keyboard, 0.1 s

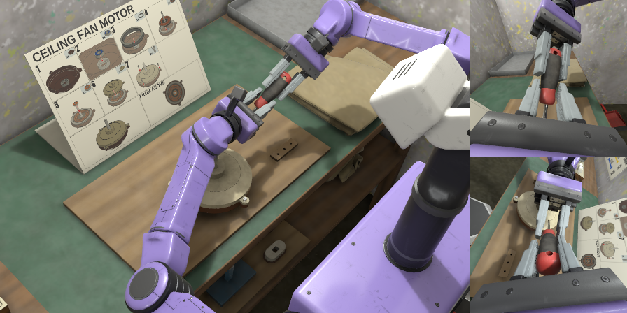R 158 903 988, -64 62 -46, -77 -55 32, 33. L 132 920 965, 60 17 78, 73 29 -62, 31. Base. Camera 1924, 6 75 65, 100 -8 0

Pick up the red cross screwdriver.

R> x33 L> z16
